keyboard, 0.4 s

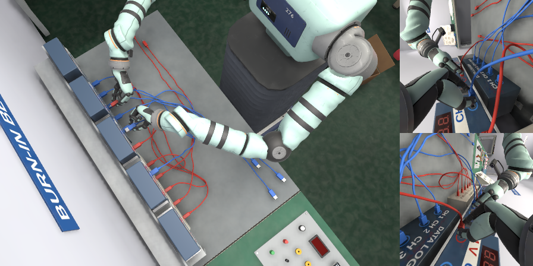R -267 932 354, -57 67 -47, 64 0 -77, 2, tips 13 28 104, 14 48 105, 5 37 53. L -207 931 273, -66 66 -35, 52 7 -85, 5, tips 13 -26 104, 13 -49 105, 6 -38 53. Base. Camera 1094, 1 97 26, 100 -1 0

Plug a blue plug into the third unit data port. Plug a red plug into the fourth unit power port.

R> a7 s6 i1 e1 l1 x2 index -1 1 1 middle 0 1 -2 L> a7 s6 k2 q1 j1 x5
